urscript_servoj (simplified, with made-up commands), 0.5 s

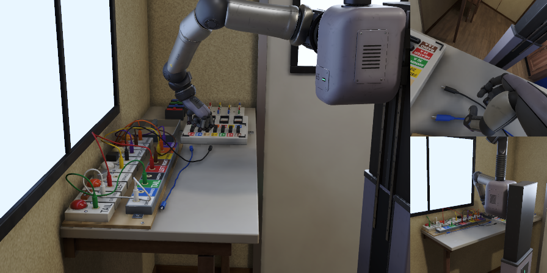R joints 104 4 -47 87 -140 62 -19, 351 -428 74, 6 -34 -94, -80 55 -25, 10, tips 14 23 90, 14 56 91, 5 36 63, -8 33 56. Torso joints 828. Base. Camera 586 1248 543, -14 -95 -28, -99 15 0
servoj([1.8231, 0.0625, -0.8153, 1.5128, -2.4410, 1.0781, -0.3362])
rq_move(223)
set_thumb([0.014, 0.023, 0.090])
set_index([0.014, 0.056, 0.091])
set_middle([0.005, 0.036, 0.063])
set_ring([-0.008, 0.033, 0.056])
set_torso([0.828])
set_base([0.000, 0.000, 0.0000])

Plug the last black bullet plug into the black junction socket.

servoj([1.4328, -0.0691, -0.9602, 1.3499, -2.5155, 1.0906, -0.3411])
set_thumb([0.015, 0.023, 0.090])
set_index([0.014, 0.055, 0.091])
